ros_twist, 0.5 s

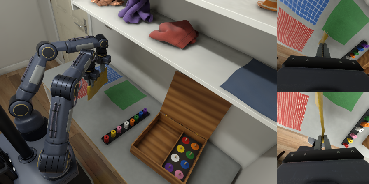R 446 101 1039, 0 0 -100, 49 -87 0, 8. L 594 185 1040, 0 0 -100, 49 -87 0, 2. Base. Camera 40 -659 1835, 53 47 -70, 73 -68 10

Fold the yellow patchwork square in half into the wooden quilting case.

right_twist: {linear: {x: 0.005, y: 0.021, z: 0.000}, angular: {x: -0.01, y: 0.01, z: -0.14}}
right_gripper: {position: 0.006}
left_twist: {linear: {x: 0.014, y: -0.002, z: -0.001}, angular: {x: -0.01, y: 0.00, z: -0.13}}
left_gripper: {position: 0.003}
cmd_vel: {linear: {x: 0.000, y: 0.000}, angular: {z: 0.000}}
